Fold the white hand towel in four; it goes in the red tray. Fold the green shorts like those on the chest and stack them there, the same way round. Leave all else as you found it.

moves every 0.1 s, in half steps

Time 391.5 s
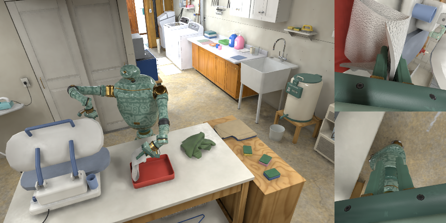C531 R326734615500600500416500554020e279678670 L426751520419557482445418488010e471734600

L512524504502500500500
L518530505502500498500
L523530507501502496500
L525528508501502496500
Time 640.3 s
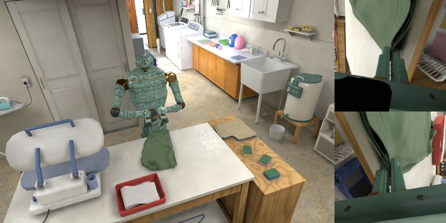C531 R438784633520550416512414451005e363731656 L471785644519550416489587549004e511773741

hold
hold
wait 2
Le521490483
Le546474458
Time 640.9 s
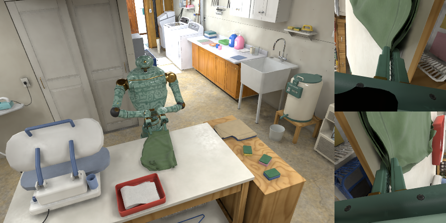C531 R438784633520550416512414451005e363731656 L471785644520550415489587548004e512772739

Le559462440
Le558456434
Le550450432
L500500500e544446432
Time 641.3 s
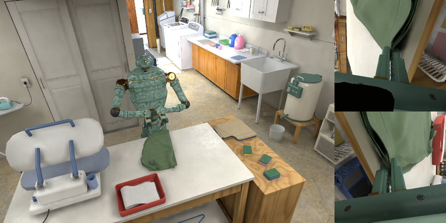C531 R438784633520550416512413451005e363731656 L471784644520549415489587548004e523763726

L502502500502500500500e536442432
Le530440434
Le522436432
Le514434431
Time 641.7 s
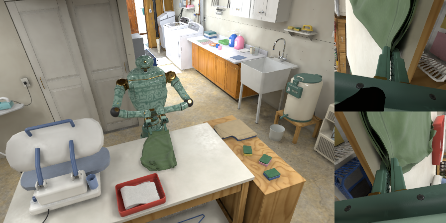C531 R438784633520550416512413451005e363731656 L471785644519549415489587548004e530750711

Le506430432
L500500500e497426433
Le489424436
L502498502e481422437
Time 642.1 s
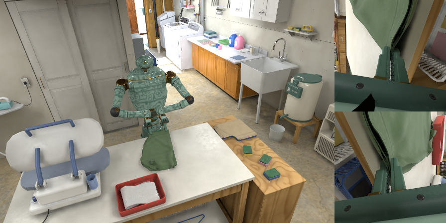C531 R438784633520550416512413451005e363731656 L471785644519549415489587548004e530735698

R499494506 L499494504504498499500e482438453
R497488510504500501500 L497488510506500499500e493468479
R493478517506502501500 L493480517508500501500e503488496
R493470523508502503500 L492474525508500503500e508492501
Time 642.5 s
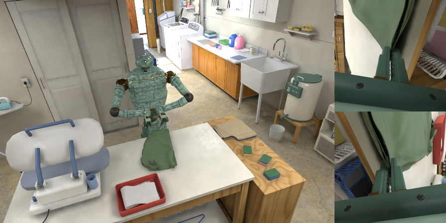C531 R437781635519552417512415449005e362731656 L471783646519552417489585551004e528727692

R490464525510502503500 L490468525510500503500e508490501
R491462523512502502500 L488464525512500504500
R491462521512500502500 L491462523512500502500
R491460519512500504500 L491462523512500502500
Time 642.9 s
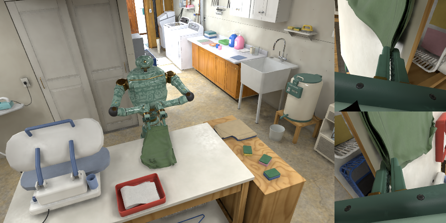C531 R435774640518559421513419442005e360729655 L469775651517559421487581558004e530724692

R492460517512500504500e495480491 L491462521512500504500
R492462517512500504500e497478492 L491460519512500504500
R492462515512500504500e497478492 L492460517512500502500e498466486
R492460515512502504500 L491460519512500502500e495454481
